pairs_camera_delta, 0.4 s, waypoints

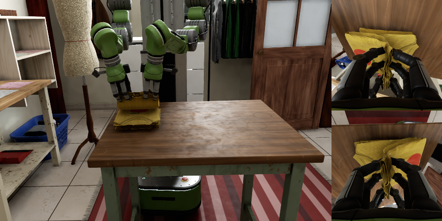R -164 -52 1031, 20 82 54, -1 -55 84, 2, tips 18 -8 144, 18 10 145, -18 8 145, -18 -9 145. L -62 -56 1029, -14 83 54, 0 54 -84, 2, tips 19 9 145, 18 -9 145, -18 -9 145, -18 9 145. Base. Camera 1182, -3 -94 -33

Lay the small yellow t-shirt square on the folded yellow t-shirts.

R: position x=+0 y=+23 z=-6 rotation rx=+5.1 ry=+0.3 rz=+0.1 grip=-2 thumb thumb_x=+0 thumb_y=+25 thumb_z=-16 index index_x=+0 index_y=-39 index_z=-28 middle middle_x=+0 middle_y=-36 middle_z=-26 ring ring_x=+0 ring_y=+37 ring_z=-25 | L: position x=+0 y=+24 z=-7 rotation rx=+5.4 ry=-0.5 rz=-0.1 grip=-2 thumb thumb_x=+0 thumb_y=-26 thumb_z=-16 index index_x=+0 index_y=+37 index_z=-27 middle middle_x=+0 middle_y=+38 middle_z=-26 ring ring_x=+0 ring_y=-37 ring_z=-26 | base forward=+0 left=+0 turn_left=+0.0
